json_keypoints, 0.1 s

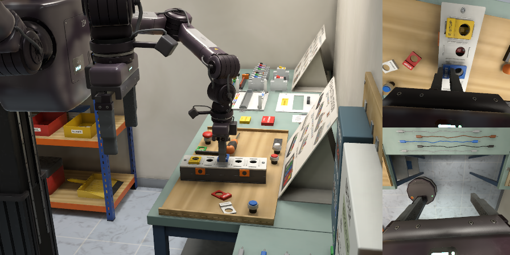R 380 -483 427, 0 0 -100, 0 -100 0, 110. L 484 179 89, 0 1 -100, 3 100 1, 15. Base. Camera 612 -1199 711, -15 92 -35, 99 14 -4
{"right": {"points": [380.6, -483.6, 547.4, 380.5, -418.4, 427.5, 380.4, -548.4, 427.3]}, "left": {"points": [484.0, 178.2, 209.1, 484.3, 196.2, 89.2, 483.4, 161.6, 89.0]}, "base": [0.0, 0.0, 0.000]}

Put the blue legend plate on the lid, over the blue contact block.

{"right": {"points": [380.7, -483.3, 547.5, 380.5, -418.2, 427.6, 380.4, -548.2, 427.4]}, "left": {"points": [484.2, 178.4, 200.6, 484.7, 189.0, 80.6, 484.3, 169.0, 80.5]}, "base": [0.2, -0.1, 0.000]}
